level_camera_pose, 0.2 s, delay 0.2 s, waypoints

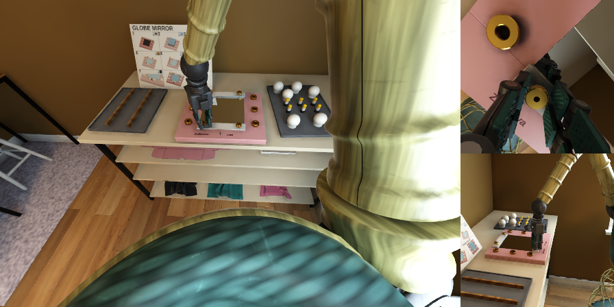R -112 465 528, -1 100 1, 89 0 45, 28. Base. Head -19 52. Camera 522, 0 79 61, 100 0 0
R472616382499600501589500545028 B500500500 E500500

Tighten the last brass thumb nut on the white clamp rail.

R473616380499600501589500545028
